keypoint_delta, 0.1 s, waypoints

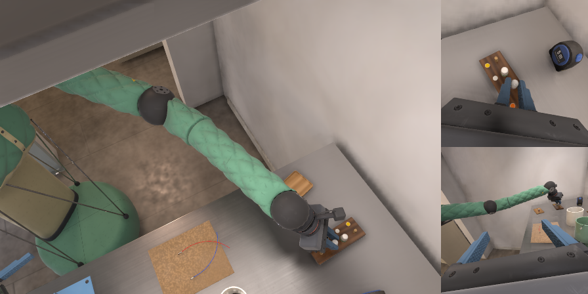R -491 768 143, 72 7 69, 69 4 -73, 110. L 201 945 252, 58 80 -15, -25 0 -97, 16. Camera 996, -9 85 51, 99 11 0

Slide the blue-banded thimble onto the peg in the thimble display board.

R501501499499500500499500500 L501512499498502503497502494
